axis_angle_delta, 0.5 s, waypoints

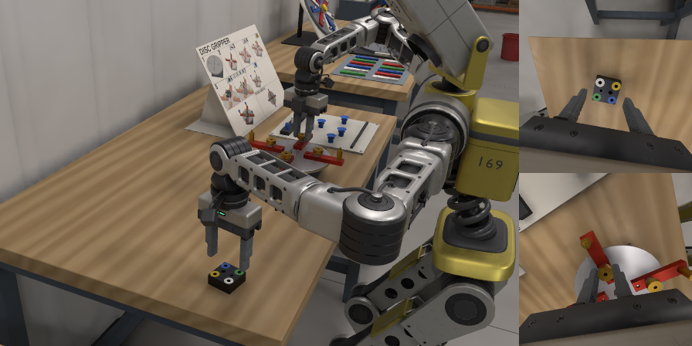R 399 -163 92, 0 -1 -100, -97 24 0, 26. L 355 404 62, 0 0 -100, 98 -20 0, 65. Base. Camera 12 1158 662, 32 -83 -45, -92 -38 5

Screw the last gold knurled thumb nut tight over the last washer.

right position: 0.0 0.1 -0.1; rotation: 0.00 0.00 -1.00 64.4; gripper: 0.0
left position: 0.0 0.0 0.0
base: 0.0 0.0 0.0
